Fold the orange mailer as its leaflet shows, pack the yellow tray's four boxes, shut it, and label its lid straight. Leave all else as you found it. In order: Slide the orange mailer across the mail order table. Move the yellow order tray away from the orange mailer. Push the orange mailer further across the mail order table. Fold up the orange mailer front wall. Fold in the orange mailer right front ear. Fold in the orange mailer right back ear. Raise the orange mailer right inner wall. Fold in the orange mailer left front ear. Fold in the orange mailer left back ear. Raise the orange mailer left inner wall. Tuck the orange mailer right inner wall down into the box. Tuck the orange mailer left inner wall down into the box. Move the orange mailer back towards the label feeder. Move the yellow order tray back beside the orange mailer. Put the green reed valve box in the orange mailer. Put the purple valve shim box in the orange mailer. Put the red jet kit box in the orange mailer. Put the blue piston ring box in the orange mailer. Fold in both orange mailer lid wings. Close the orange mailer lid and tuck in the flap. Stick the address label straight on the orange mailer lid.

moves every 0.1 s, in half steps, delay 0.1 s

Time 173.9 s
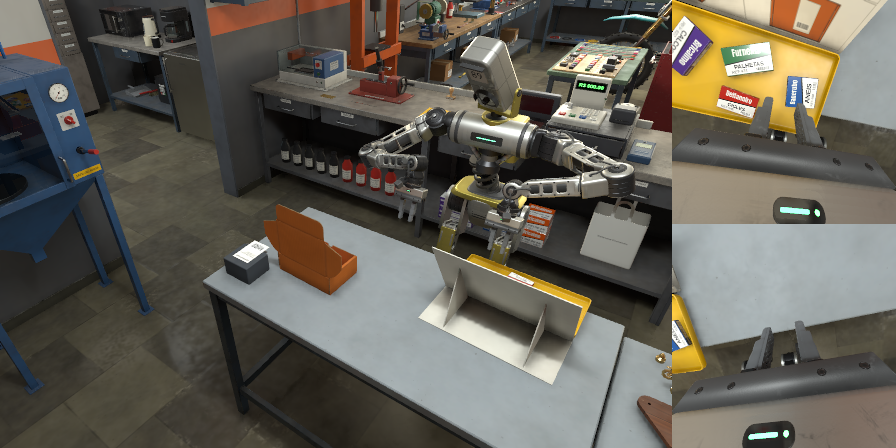C534 R560743606482595475418500558031e531709678 L631743555482595475419500558031e705669542

hold
R535508483 L530508467
R572518466500502500500 L556514435
R589520456e527522408 L569518422501502501500
R584520458500502500500e520496407 L567518423
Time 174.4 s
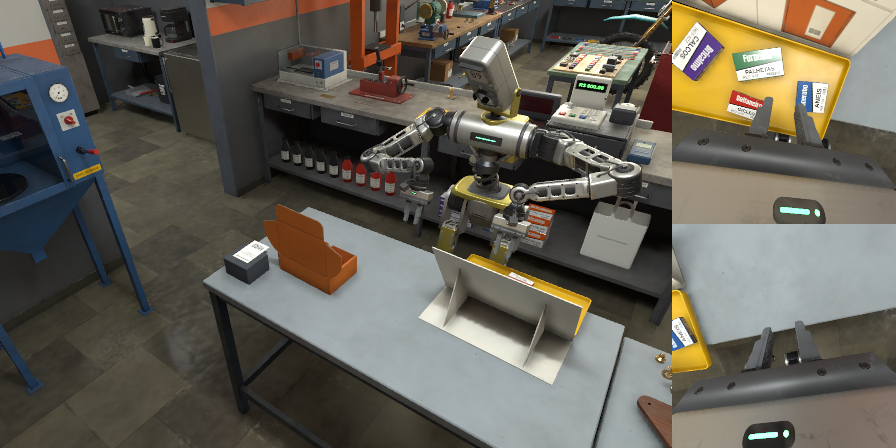C534 R568745602482595475419500558031e535714670 L637744548482595475418500558031e714670545

R582520461e524490408 L566516425
R583520459500502500497e533492411 L566516425499502499497
R583518459e540490412 L567518423
R583520459e550498421 L567518423
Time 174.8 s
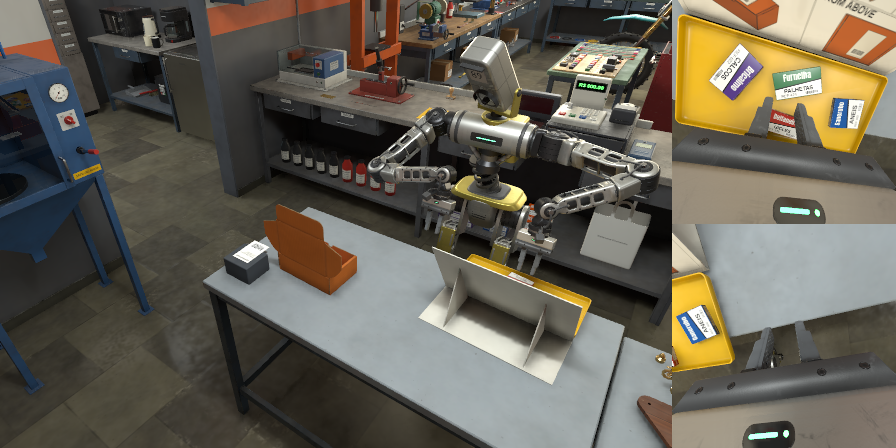C534 R587749593481595475419500559028e541713649 L652748531481595475419500559029e730672553

R583520459499502499500e561510431 L566516425500502500500
R585520461 L564516423
R583520462 L566518425
R576518464501502499500 L566516425
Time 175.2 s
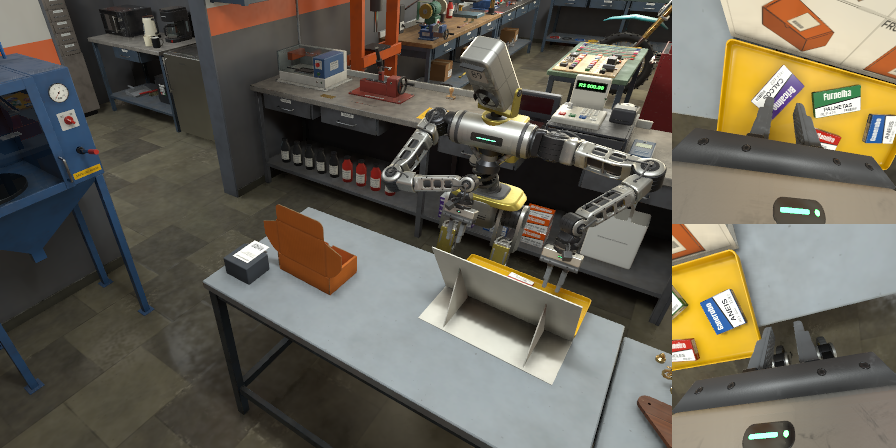C534 R603753585481595475420500560028e554714633 L665752517481595475420500560028e738674559

R547510478 L566516425500502500500
R515504492 L562516429
L536510457
L511502485
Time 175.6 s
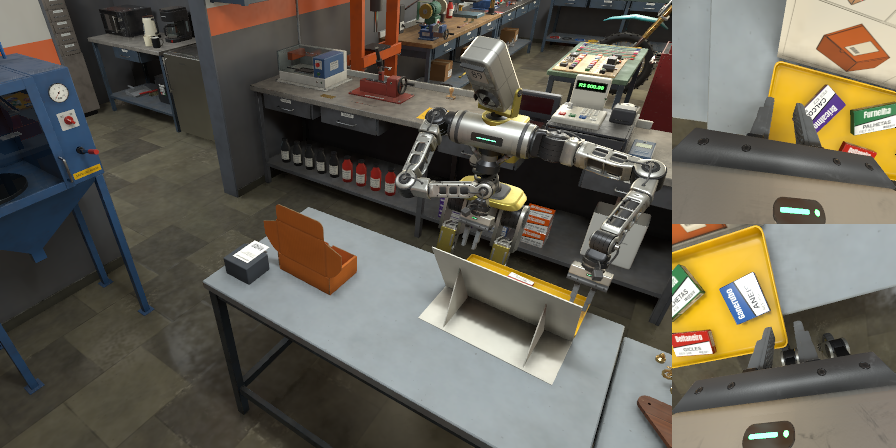C534 R616756579481595476421499561028e564716626 L682756498481595476420499560028e738675559

hold
hold
hold
hold
R501538493 L498538493
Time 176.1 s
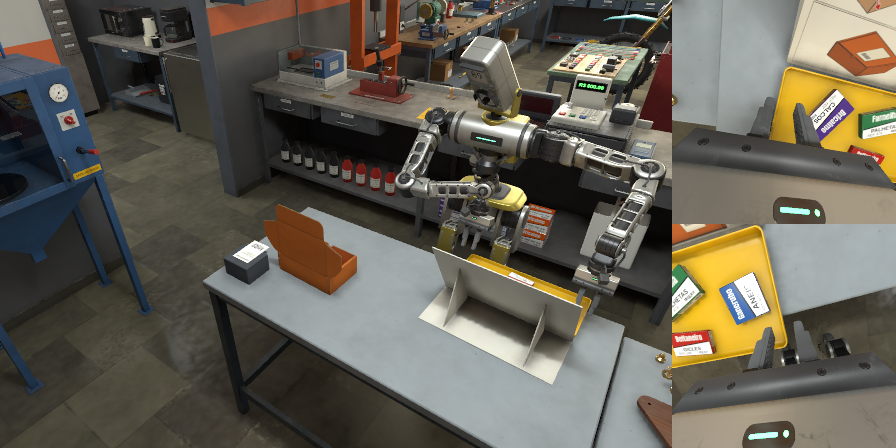C534 R616756579481595476421500561028e564716627 L683756496481595476420500561028e738675559

R501574487 L499574486
R500574492e506518511 L499576489
R500552497 L500552497
R500526500 L500526503
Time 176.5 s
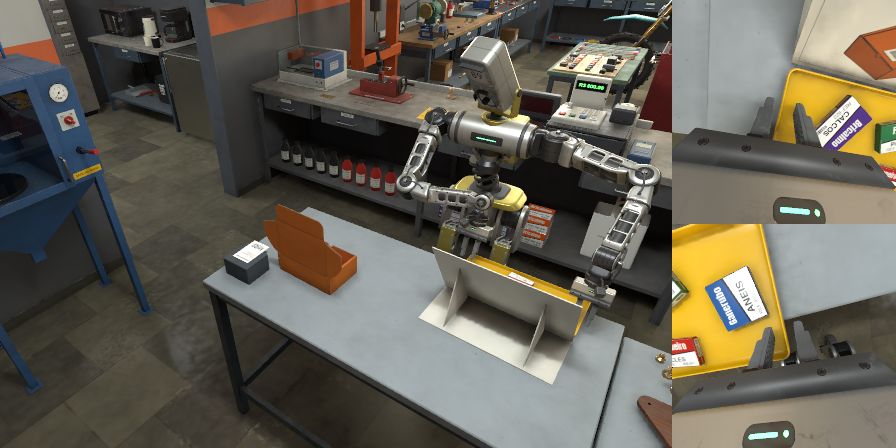C534 R616768577481595476421500561028e565719628 L683768494481595476421499561028e733678555

hold
hold
R500500500500500500472 L500500500500502500472
hold
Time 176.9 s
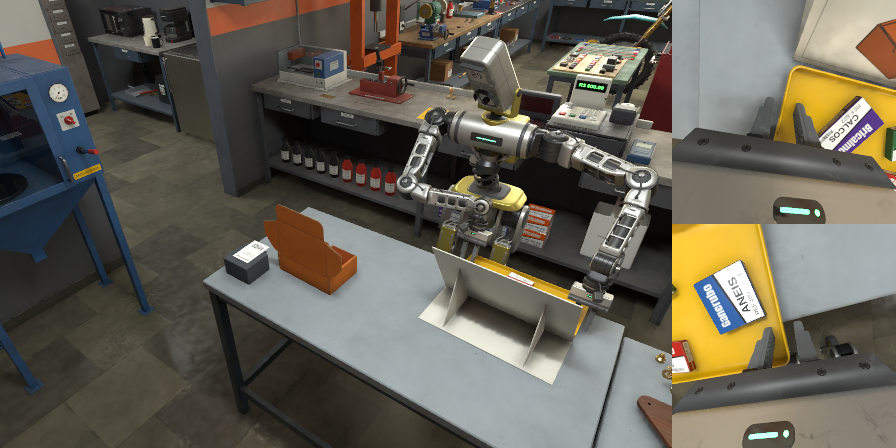C534 R616772577481595476421500561028e565720629 L683772494481595476420500561028e731679554

hold
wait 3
L500498500
R500492500 L500492500
R500484500 L499484499
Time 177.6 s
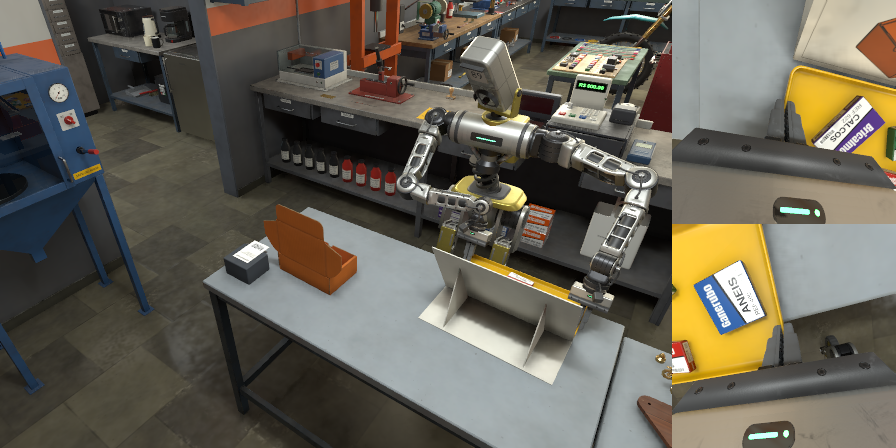C534 R616772577481595476421500561002e565720629 L683772494481595476421500561003e731679554

R500480500 L499480499
R501484501 L500482500
R501488499 L500488500
R500494500 L500494500
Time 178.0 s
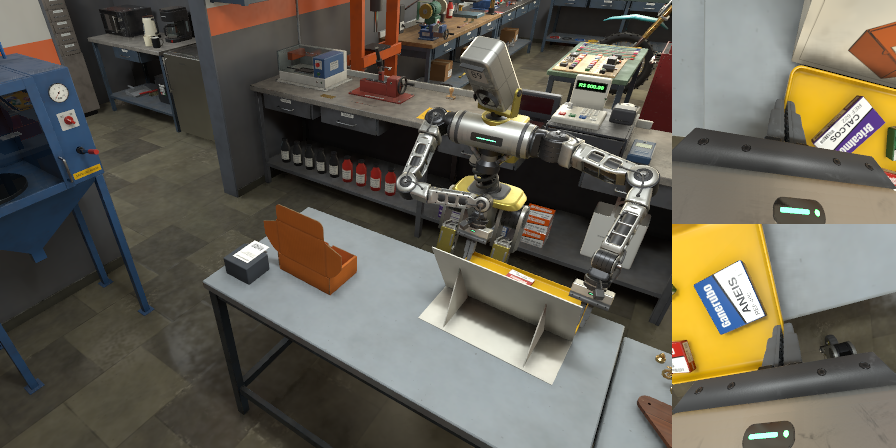C534 R616768578481595476421500561002e565719629 L683768494481595476421500561003e733678555

hold
hold
R488500510 L486498512
R473500521 L474498522500498500500
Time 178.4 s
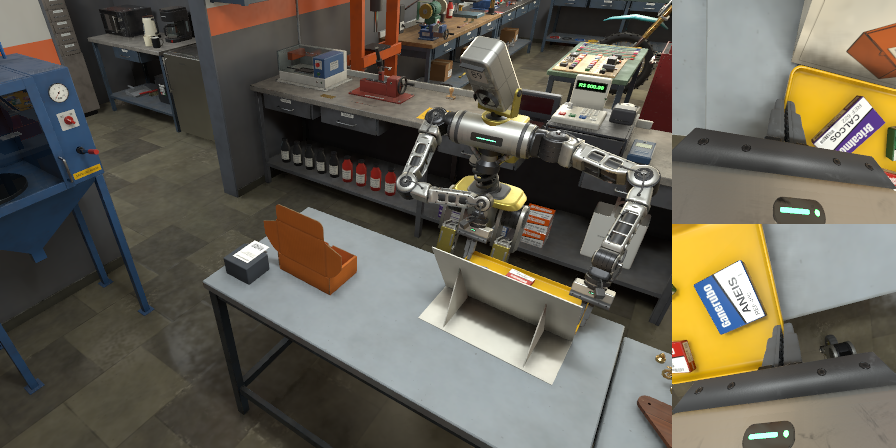C534 R616768578481595476421500561002e565719628 L683768494481595476421500561003e733678555

R466498528 L466498528
R463498529 L463498531
R460500532e459494530 L462498533
R456500533500498500500e455490535 L458498537
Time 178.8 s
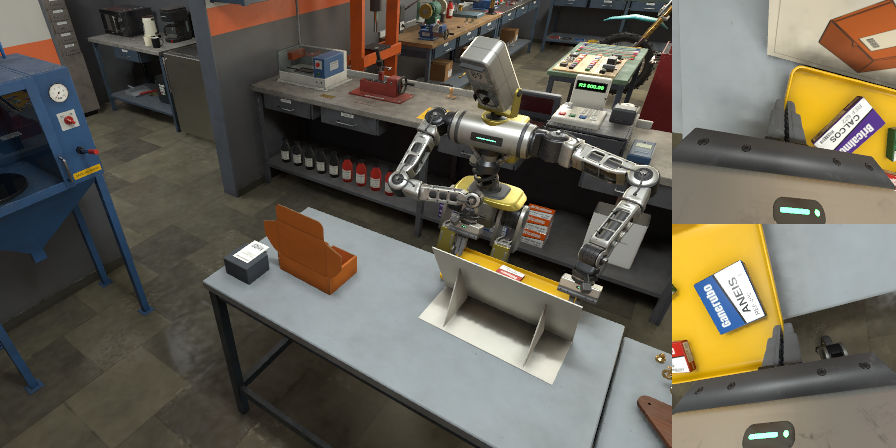C534 R608768584481595476421500561002e558720634 L675768501481595475421500561003e732678555

R454498536e455490540 L455498540
R451498539e455490546 L452500540
R447500541e454490550 L448500542
R444500544e454486556 L445500545e474498484
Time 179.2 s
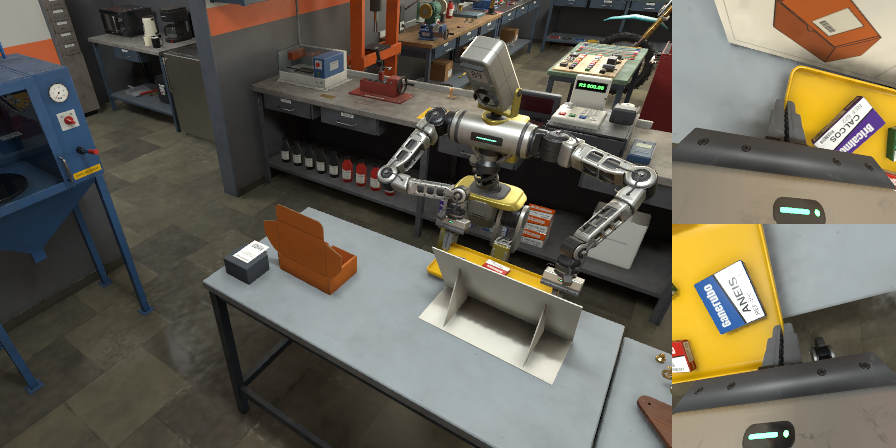C534 R597768592482595476420500560002e548717643 L665768509481595475420500560003e730678553

R441500544e455482562 L443498548
R438500547499498501500e455478567 L441496549500498500500
R437500548e457472571 L439498550
R434498548 L437498551
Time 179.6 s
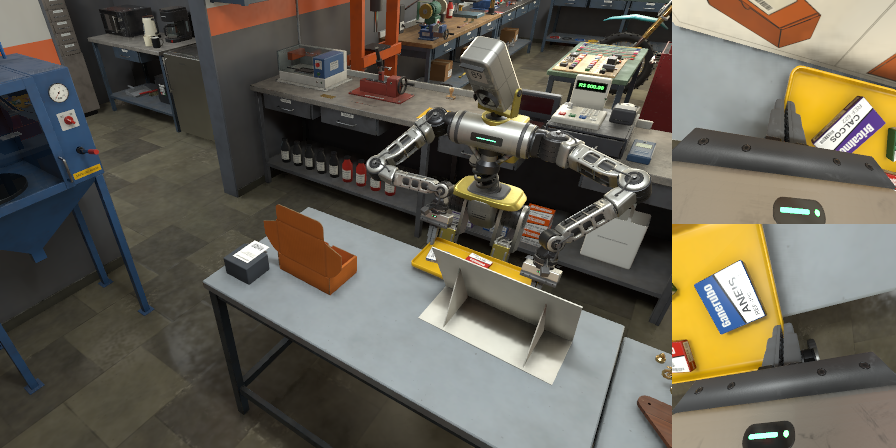C534 R584768602482595475420500560002e538714657 L652768520482595475420500560003e723678549

R433498550 L436498552
R433498550 L435500554
R432498551 L435500554e437510480
R430500553501498501500 L433500555501500501500e430508482
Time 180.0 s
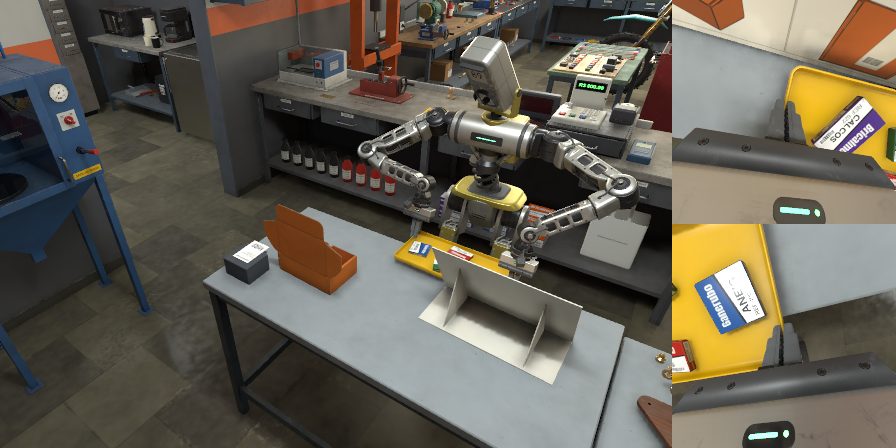C534 R569768613482595475420500559002e530706675 L638768531482595475420500559003e713680544

R430500553 L432498554
R430498553 L432496554
R430498553 L432498554500500500500
R429500551 L432498554e419510497
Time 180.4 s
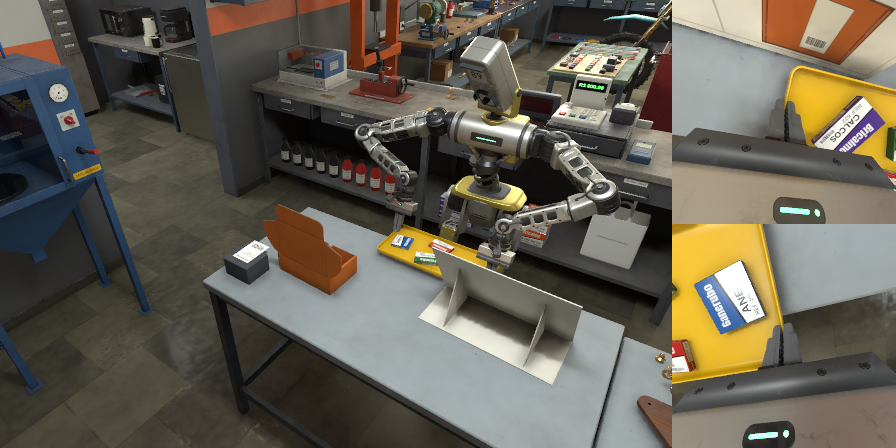C534 R553768625482595475419500559003e528695695 L623768543482595475419500559003e697682541

R429500551 L430498553
R430498550 L432498551
R431498548 L433500550501500501500
R431498546500500500500 L433498547
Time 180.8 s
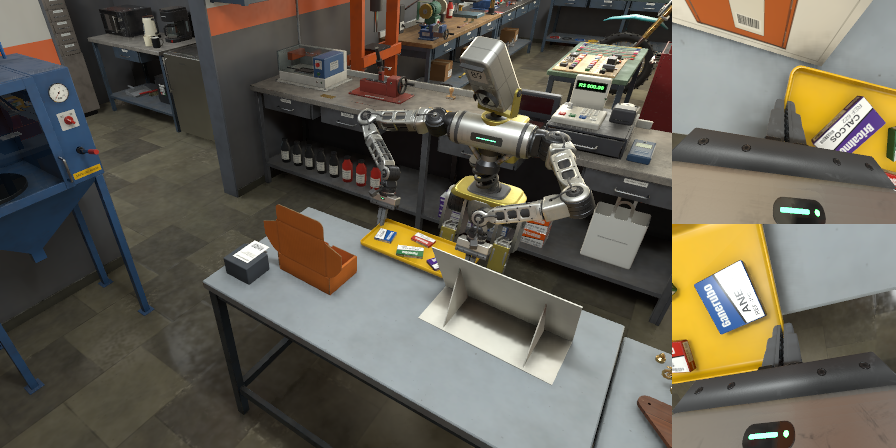C534 R538768636482595475419500558002e531685711 L607768555482595475419500559003e680686541

R431500540 L434498543e424508520
R431500534 L434498537499498501500
R432498527500500503500 L432498527
R433498520 L433498520
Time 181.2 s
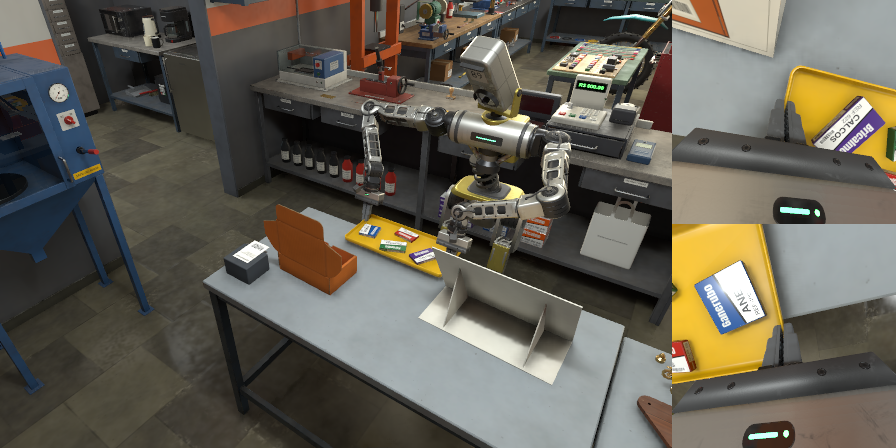C534 R522768644482595475419500558002e534677719 L593768564482595475419500558003e664688546

R435498506 L435498506
R440498494 L442498496
R464498492 L466498493
R489498498500500500500
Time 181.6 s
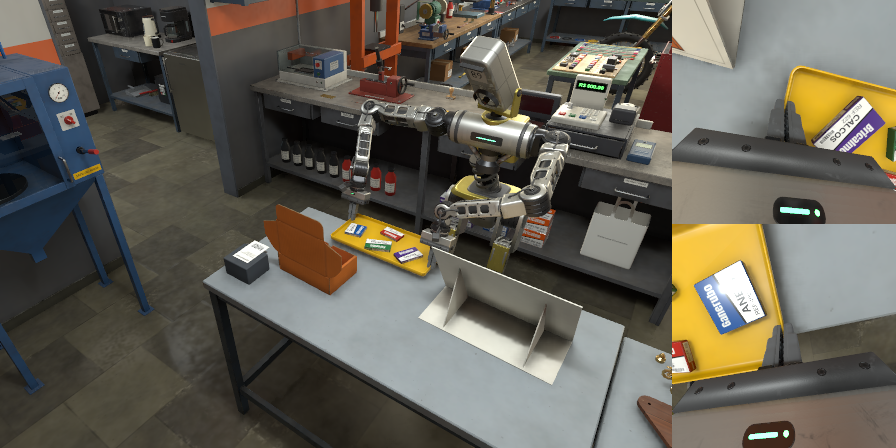C534 R509768645482595475419500558002e534677719 L579768565482595475419500558003e652691551

hold
L500498500
R499500499 L497498497
R480500490 L480498490
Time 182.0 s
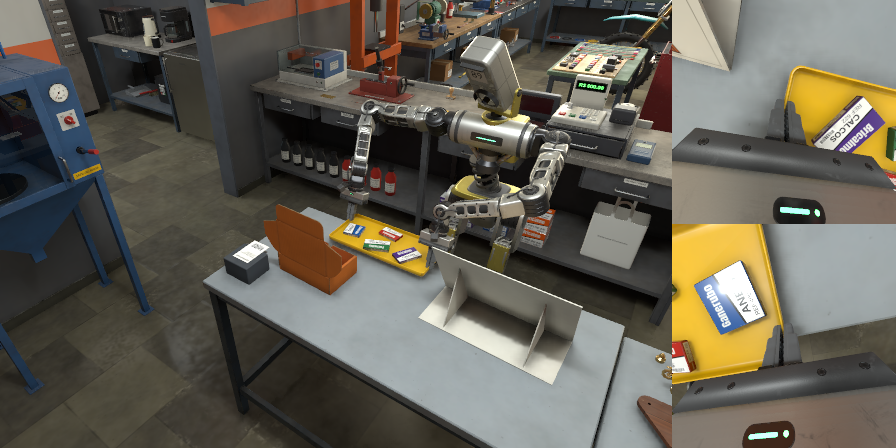C534 R508768645482595475419500558002e534677718 L579768565482595475419500558003e651691552

R461498478 L461498478e472496515
R455498472 L455498472500498500500
R460498472 L460498472
R466498475 L466498475
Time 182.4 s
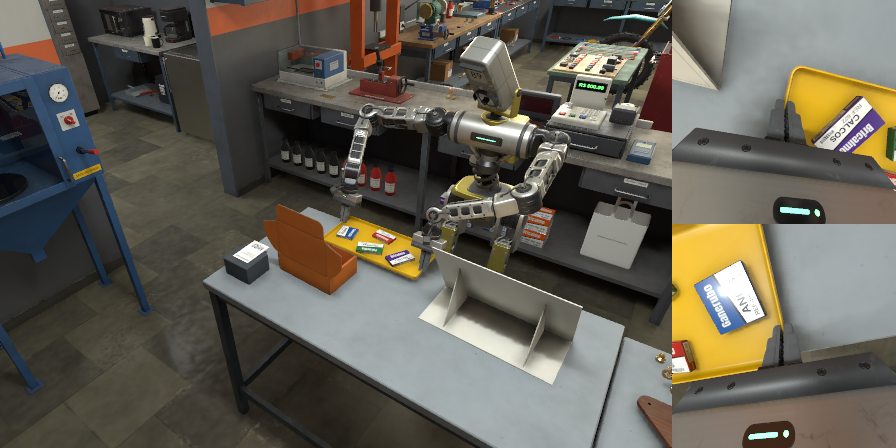C534 R500768640482595475419500558002e532680714 L571768560482595475418500558003e647691554

R469500477 L471500479
R482506487 L482506487
R494510497 L496512496
R501514501 L500514500
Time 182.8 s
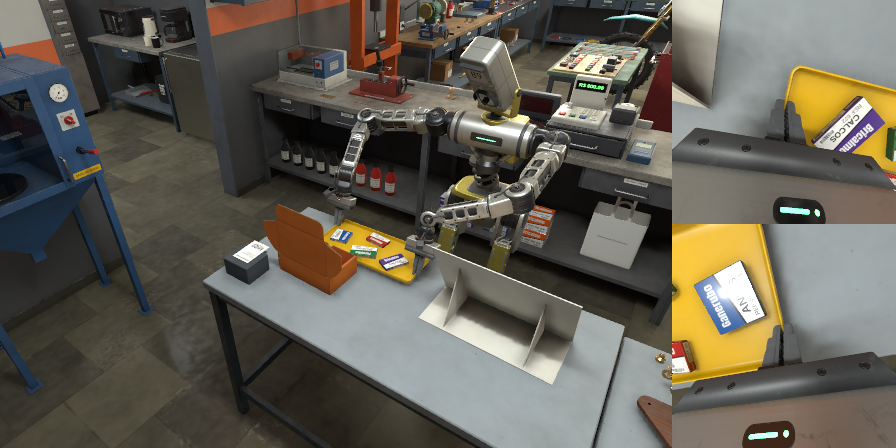C534 R495769636482595475419500558002e530684709 L566769556482595475418500558003e643692558

R501516501500498500510 L500516500500500500510
R500510500500498500507 L500510500500500500507
R500502500500500500500
hold
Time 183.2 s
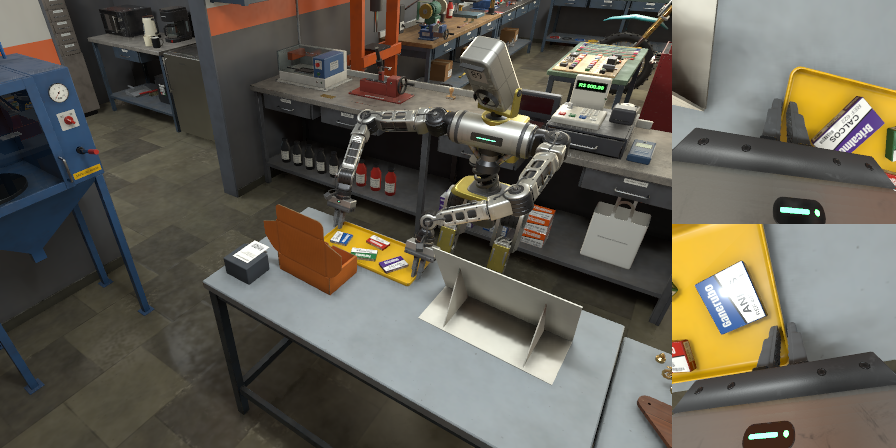C534 R495771636482595475418500557011e530685708 L566771556482595475418500558009e643694559

R501502501500500500508 L500500500500500500508
hold
hold
hold
R500500500500500500509 L501500501500500500509
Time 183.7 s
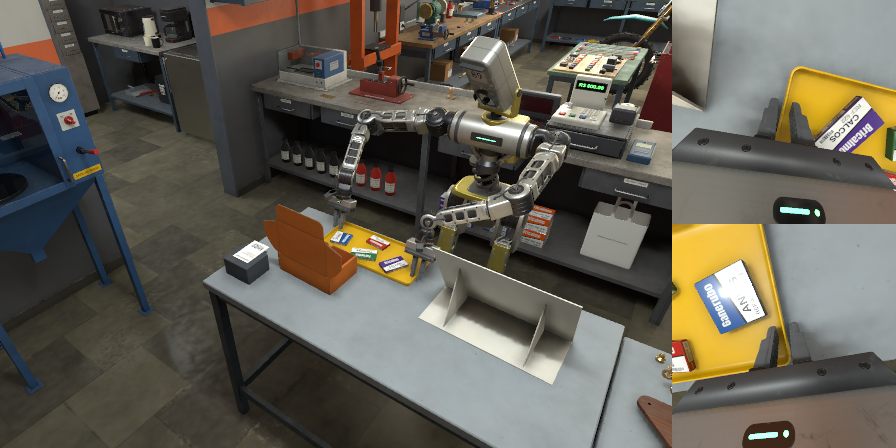C534 R495772636482595475418500558017e530685709 L566772556482595475418500558017e643694559

hold
R500492500 L501494499
R500456500 L499456499
R503422497500500500506 L506416500500500500507e510448477
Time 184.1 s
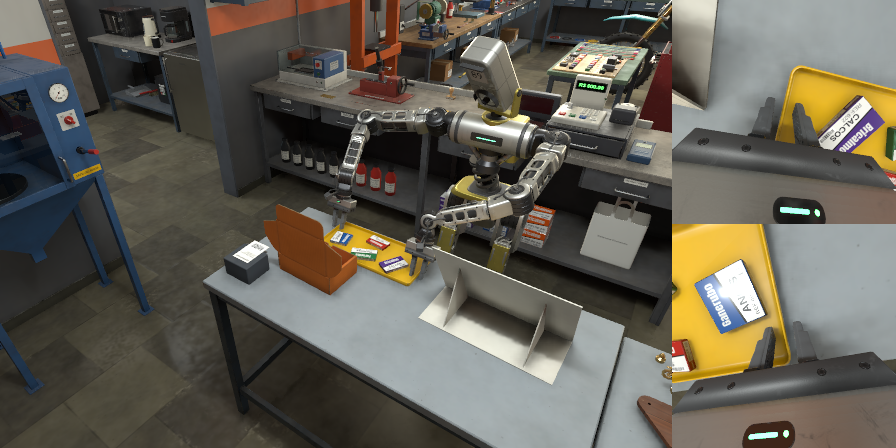C534 R496772636482595475418500557026e530685709 L566771556482595475418500558026e643694558

R524418489 L533414500
R548434477501500499506 L564436498501500499507
R569458466 L586460497503500497500
R582476461501500499506 L599476498503498497508
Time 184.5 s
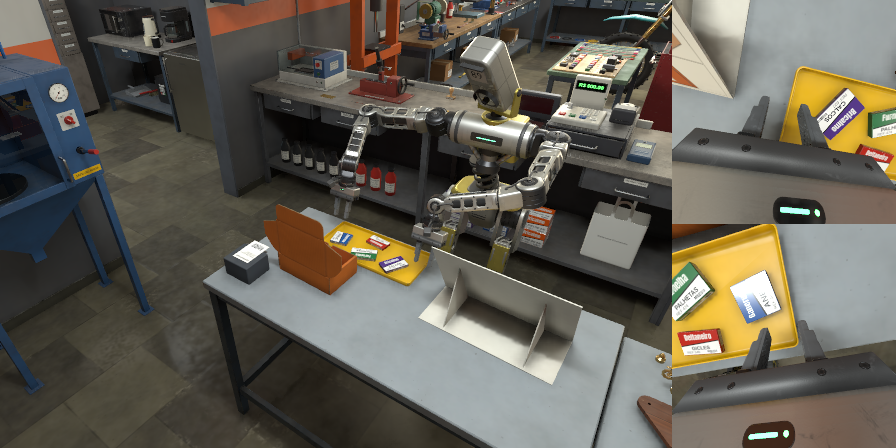C534 R499757635482595475418500558038e531680713 L571756556482595475419500558041e650684551

R587484458e488504475 L605482498e589476462
R589484456501500499507 L606482497503500497507e591478469
R587484458501500499500 L605484498e597480474
R589486459503500497506 L605484498503500497508e598484481
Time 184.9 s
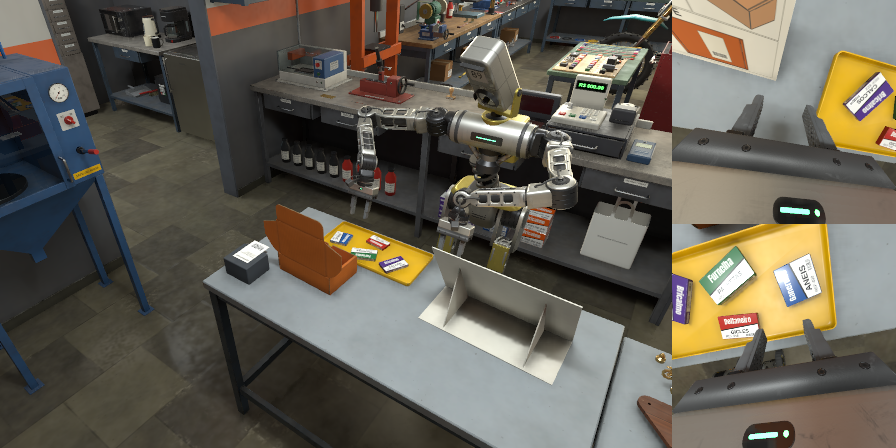C534 R517751626483595476418500558051e529681708 L592750556483595476418500558056e669678543

R587484458 L605484498e596484490
R587484458501500499506 L605482498503500497507
R587484458 L606482499
R587484458501500499507 L598486500503500497500
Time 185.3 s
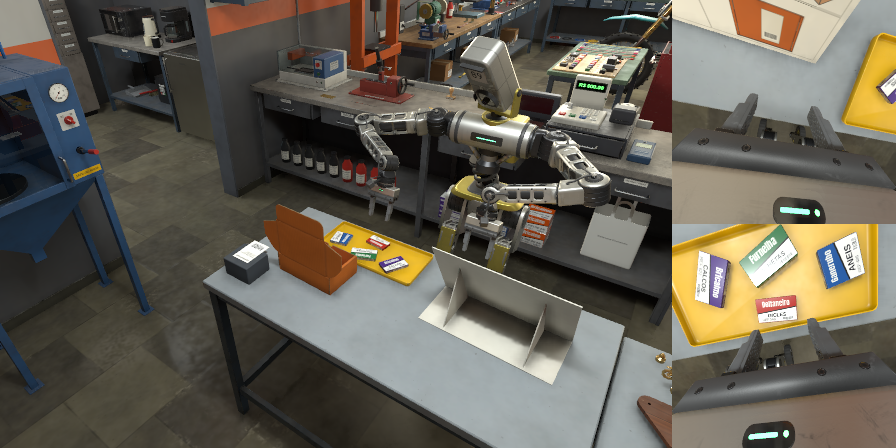C534 R539747616484596477418500558063e526685696 L618745555484596478418500558070e691675540

R589484459503500497500 L559492500
R582486461 L520498499
R548492477
hold
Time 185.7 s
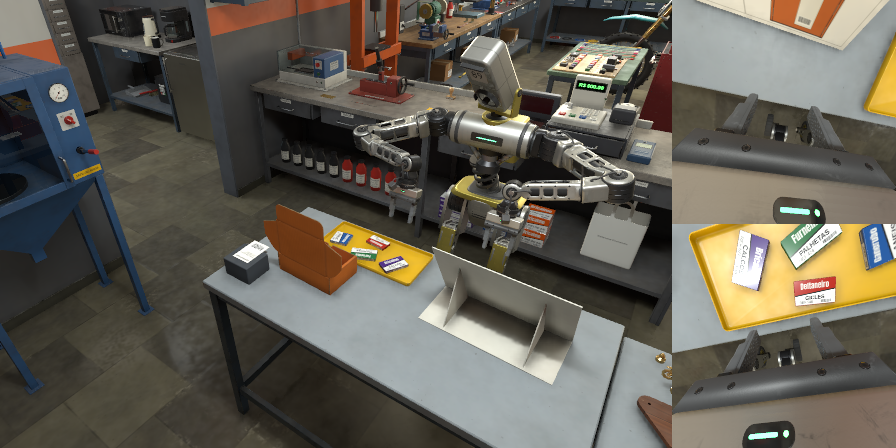C534 R558743607485596479418500558070e525691677 L632743555485597479419500558070e706674542

hold
R500500500
hold
L500500500
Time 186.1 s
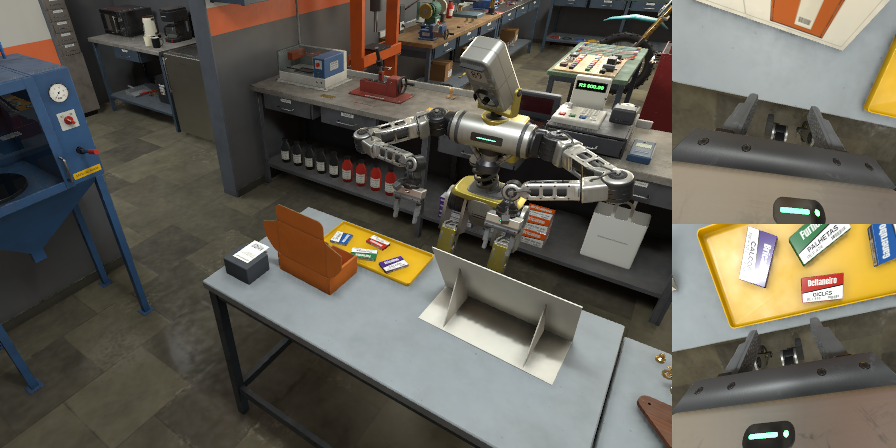C534 R560743606485596478418500558070e525691675 L631743555485597479418500558070e706674542

B500500498
B500500494
B500500489
B501500482
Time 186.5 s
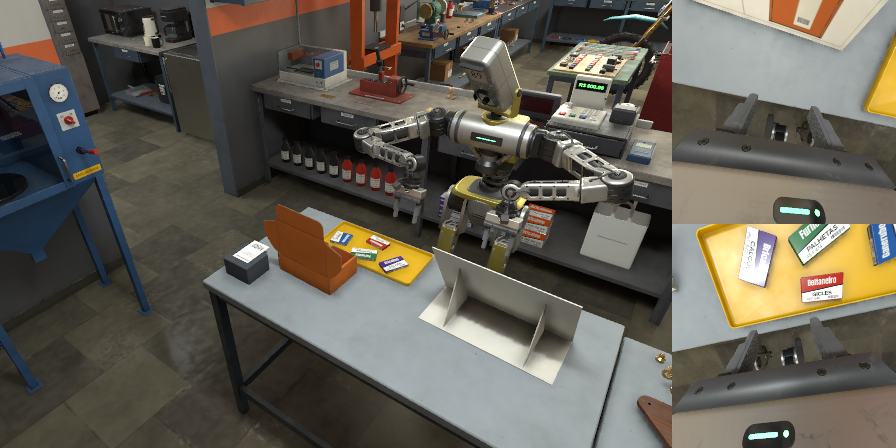C534 R560743606485597479419500558070e525691676 L631743555485597479419500558070e705674542

B501500476
B501500470
R499500501 L499500501 B501500465
B502500459
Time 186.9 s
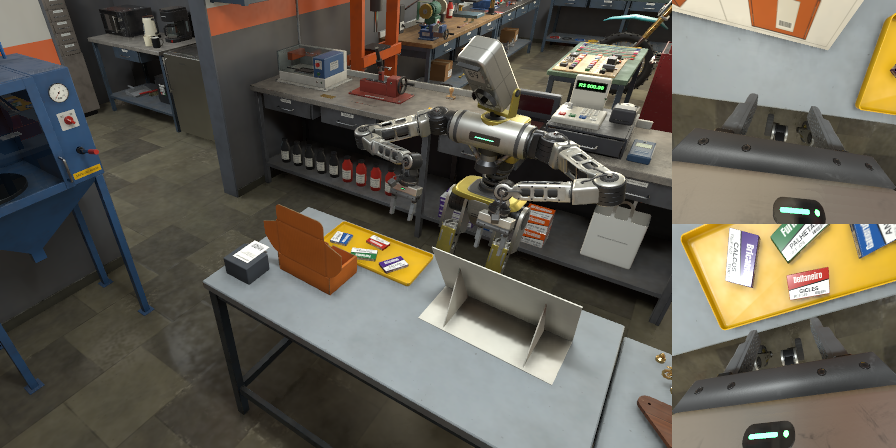C534 R556743612483597480423500564070e526691684 L623743556484597480423500564070e696674538

B502500453
B502500448
B502500444
B502500440
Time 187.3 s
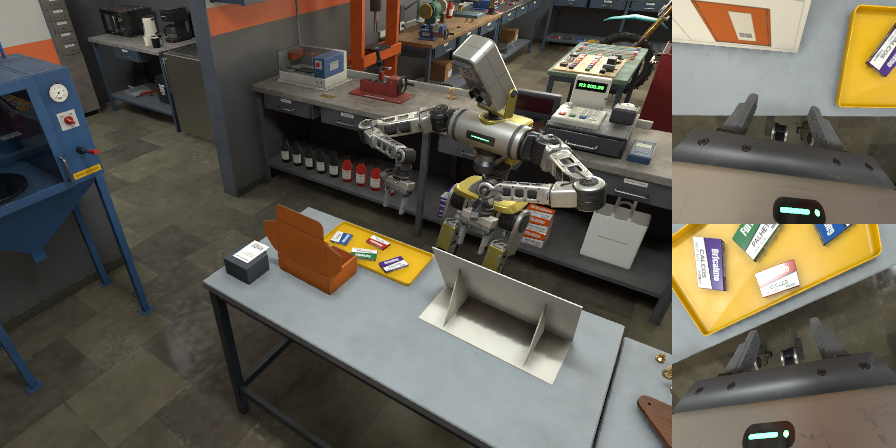C534 R550743626481597482433500574070e531691701 L609743561481597483433500574070e678674532

B502500436
B502500432
R500500503 L499500501 B502499428
B503499425
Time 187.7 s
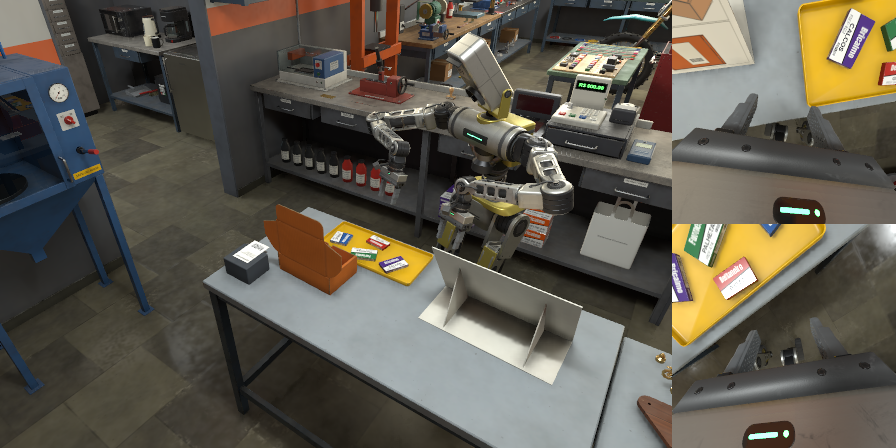C534 R545743645478597486449500586070e541691723 L590743570478597487449500586070e653674528

B503500422
B503500420
B503500419
B503500418
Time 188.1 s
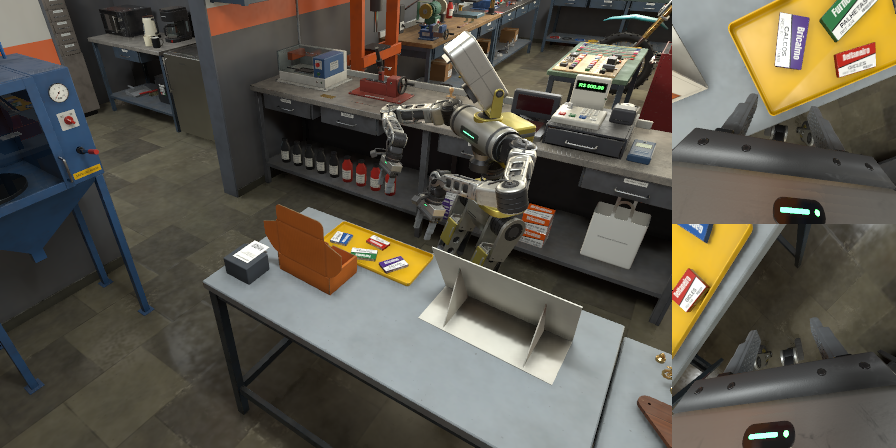C534 R545743670475597492471500596070e560691746 L570743586475597492471500596070e621674530

B503500417
B503500416
B502500416
B502499417
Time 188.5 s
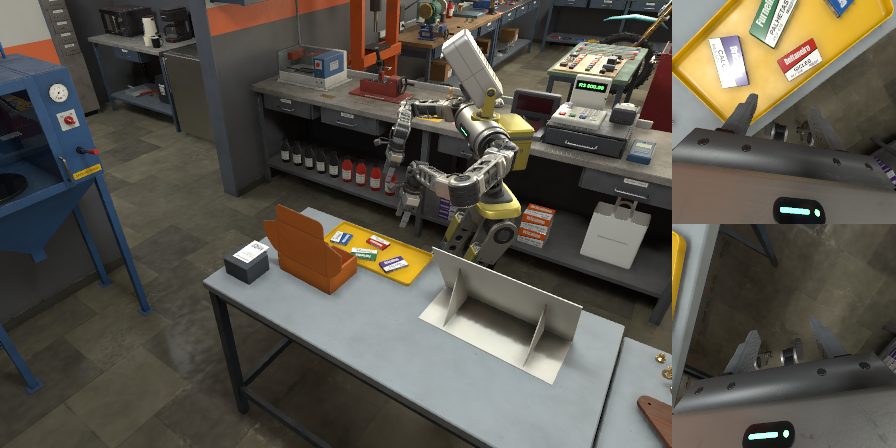C534 R551743695474597499496500600070e584691765 L554743608474597499496500600070e589674541

L500498500 B503499419
R500500500501502499500 B503500420
B503500421
R499500499500500500500 B503500424
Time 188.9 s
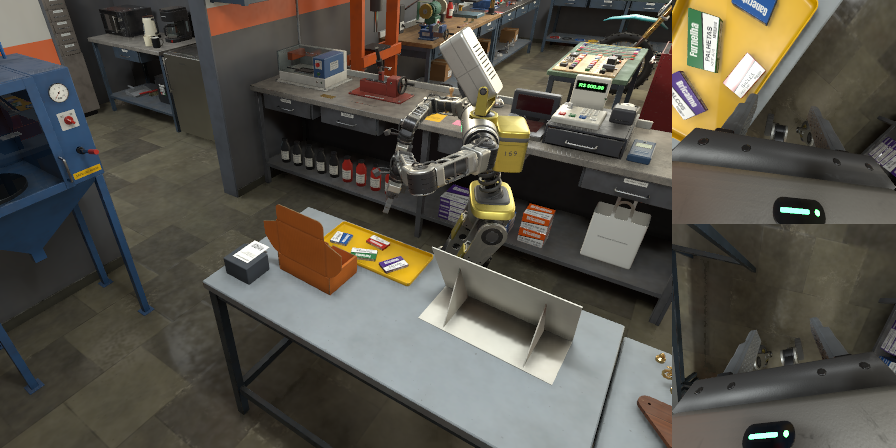C534 R563743718475597506522500598070e613691777 L544743633475597505521500598070e561674559

R500500500 L500500500 B503500427
B502500430
B502500433
B502500437
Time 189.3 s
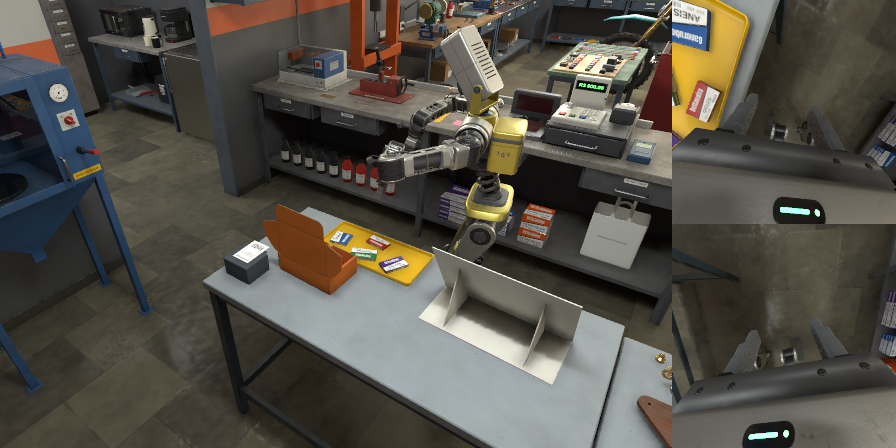C534 R578743735477597511543500590070e640691782 L540743656477597511543500590070e540674581

B502500441
B502500446
B502500451
B502500456
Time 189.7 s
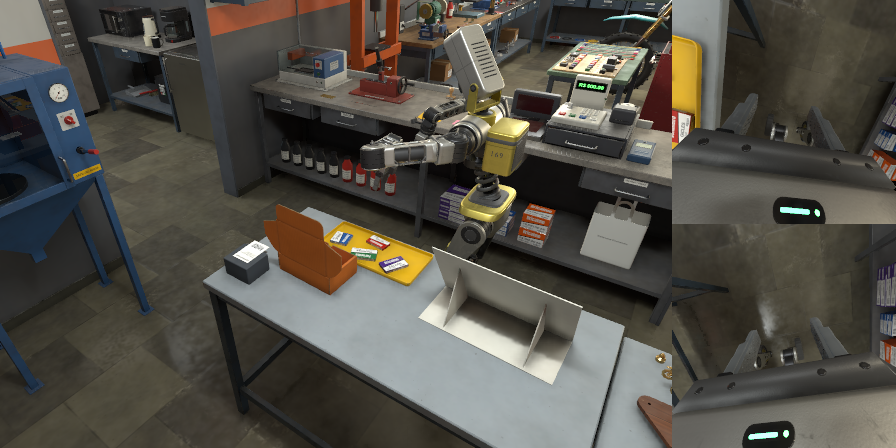C534 R593743746479597515559500581070e663691781 L541743676479597515559500581070e527674602

B501500461
L500500497 B501500467
R499500499 B501500473
B501500479
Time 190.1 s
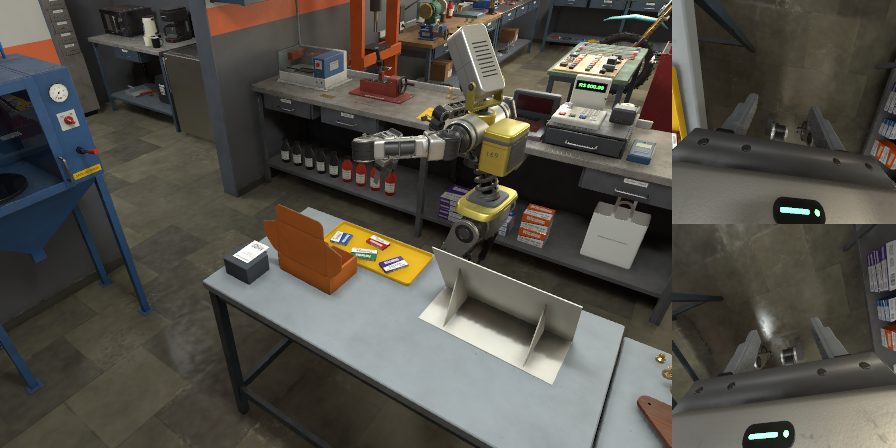C534 R604743752481597518569500573070e677691778 L544743688481597517568500573070e521674617

B501500485
Re499492501 B500500491
B501500497
B510500500
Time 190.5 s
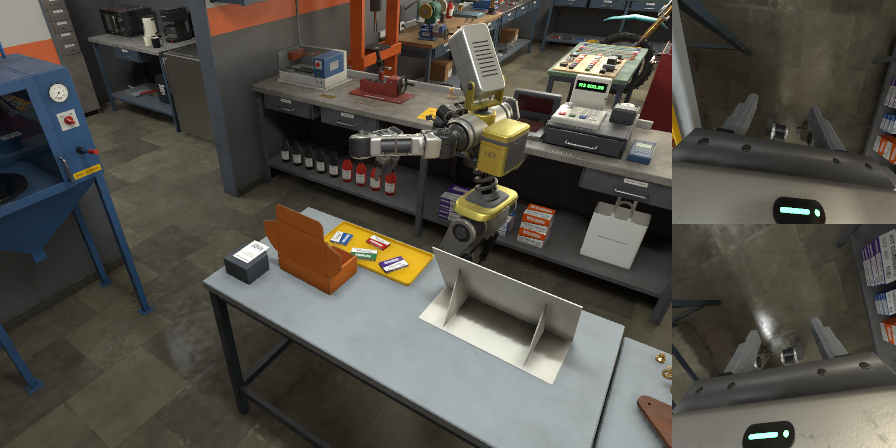C534 R608743754482597519572500569070e683691776 L546743693482597518572500570070e519674623

R499500501 B526500500
B540500500
B549500500
B550500499
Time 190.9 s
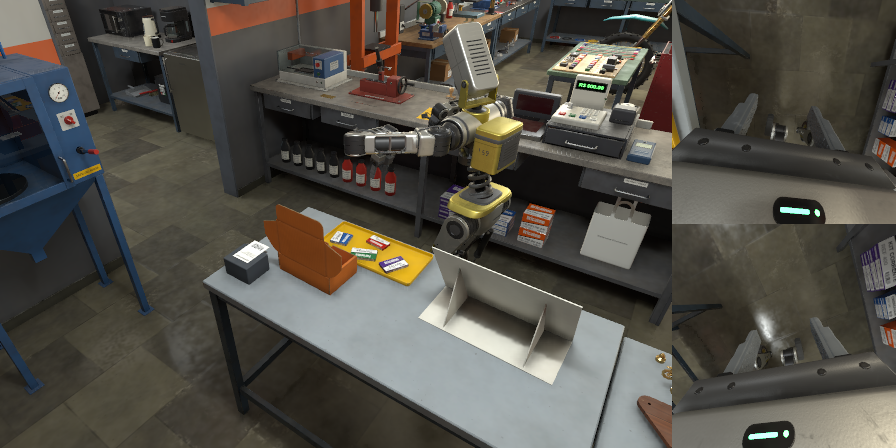C534 R602743761482597519572500569070e676690783 L539743700482597519572500570070e512674630

B544500499
B532500500
B516500500
B503500502
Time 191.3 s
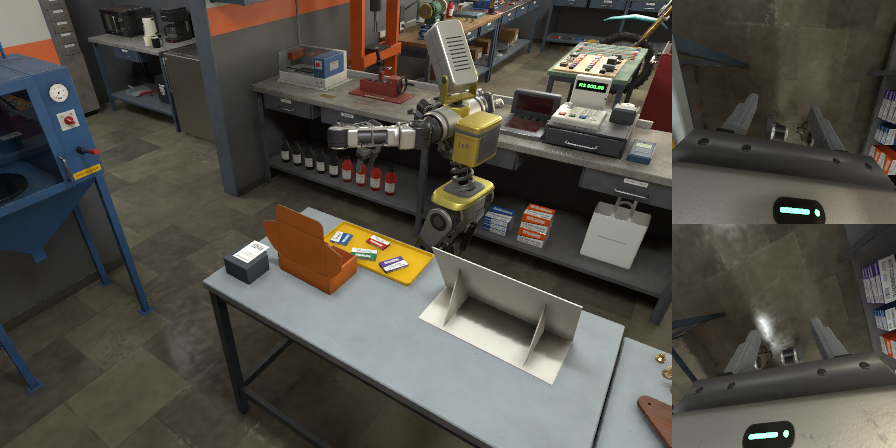C534 R589743774482597518572500569070e663690797 L526743714482597518572500569070e499674644

B500500507
B502500514
B506500521
R497502500500498500500 B509500527
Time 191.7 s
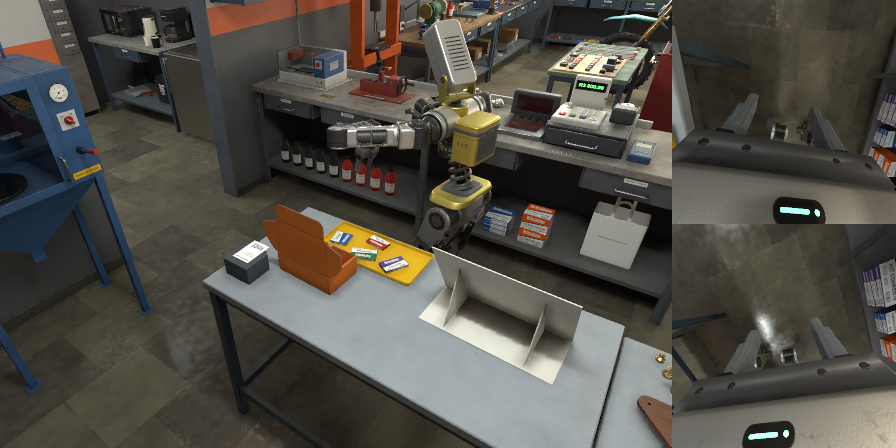C534 R585743775482597518571500571070e659690799 L524743713481597518570500571070e498674642

R499500499 L499500499 B511500533
L499500499 B512500538
B514500544
B516501550
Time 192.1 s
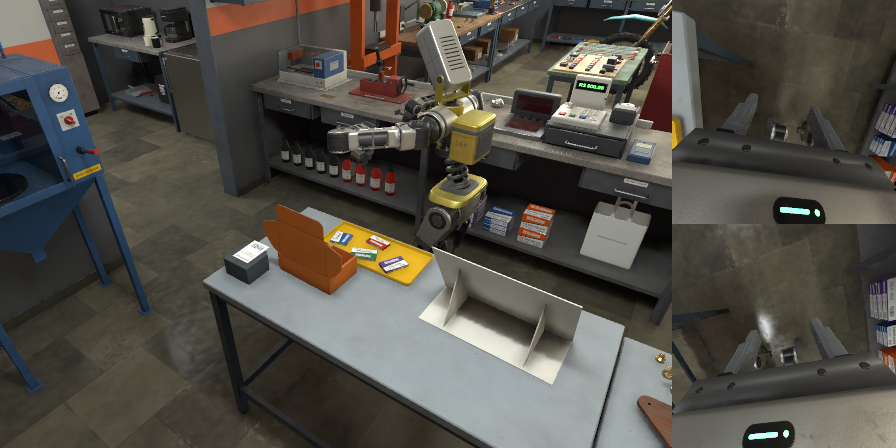C534 R574743775480597517564500577070e644690805 L518743708480597517564500577070e499674633

B517501555
B518501560
B519501564
R499500499 B521501568
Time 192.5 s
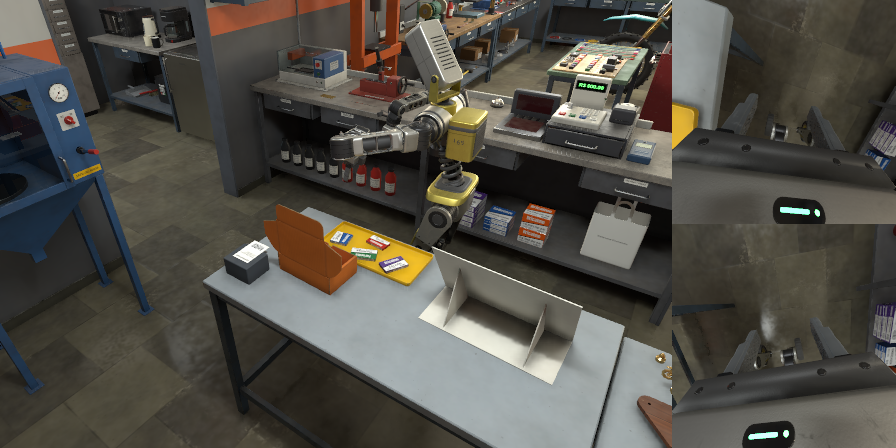C534 R551743770477597513549500587070e616690812 L508743693477597513549500587070e503674618

L500502497 B522501571
B523502575
B524502577
B524502579
